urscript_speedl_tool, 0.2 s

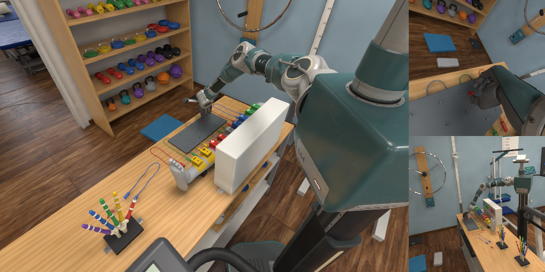R -15 766 996, 0 100 0, 1 0 100, 17, tips 15 31 125, 21 63 125, 4 63 126, -12 64 122, -28 66 109. Base. Camera 1577, 0 68 73, 100 1 0

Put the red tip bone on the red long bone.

speedl(in_tool([-0.001, 0.002, 0.061, 0.00, 0.00, 0.00]), a=5)
rq_move(230)
set_thumb([0.000, 0.030, -0.010])
set_index([0.000, -0.009, -0.005])
set_middle([0.000, -0.003, -0.005])
set_ring([0.000, -0.020, 0.000])
set_little([0.000, -0.018, 0.000])
set_base([0.000, 0.000, 0.00])
